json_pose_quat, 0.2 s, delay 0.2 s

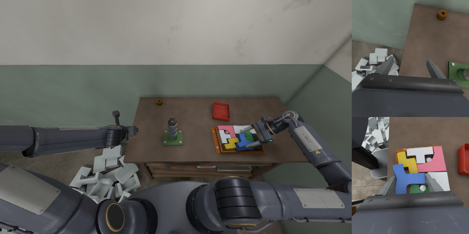R 328 -457 78, 9 62 -78, 99 -15 0, 80. L 472 178 117, 64 -3 -77, -5 -100 0, 90. Camera 47 -14 700, 63 -10 -77, -17 -99 0
{"right": {"position": [0.328, -0.457, 0.078], "rotation": [0.217, -0.714, -0.616, -0.251], "gripper": 0.080}, "left": {"position": [0.472, 0.178, 0.117], "rotation": [0.010, 0.940, -0.023, 0.342], "gripper": 0.090}}

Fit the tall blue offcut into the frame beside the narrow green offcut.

{"right": {"position": [0.336, -0.459, 0.078], "rotation": [0.215, -0.714, -0.616, -0.252], "gripper": 0.079}}
